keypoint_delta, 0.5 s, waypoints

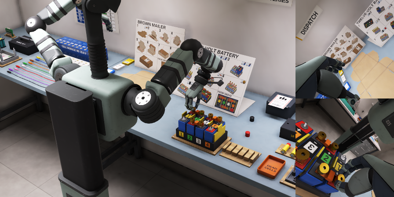R 160 961 1567, 0 100 0, -82 0 -58, 13, tips 13 27 104, 20 51 104, 5 54 105, -8 34 53. L -255 687 1867, 0 100 0, -63 0 -78, 81, tips 13 10 103, 18 -89 104, 3 -89 105, -11 -90 102. Base. Camera 1087, -3 50 87, 100 6 0

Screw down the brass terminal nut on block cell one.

R499499498488500473507500531t502513495i499495498m500491496r500500496 L499500499 B500500500
